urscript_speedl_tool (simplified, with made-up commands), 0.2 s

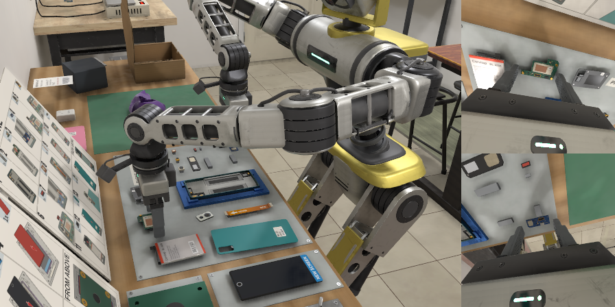R 8 562 1074, 0 100 0, -25 0 97, 59. L -148 577 743, 0 100 0, -31 0 95, 76. Base. Camera 596, 0 50 87, 100 0 0

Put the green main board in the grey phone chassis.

right: speedl(in_tool([0.000, 0.000, 0.000, 0.00, 0.00, 0.00]), a=5)
right: rq_move(117)
left: speedl(in_tool([0.000, 0.000, 0.000, 0.00, 0.00, 0.00]), a=5)
left: rq_move(107)
set_base([0.000, 0.000, 0.00])
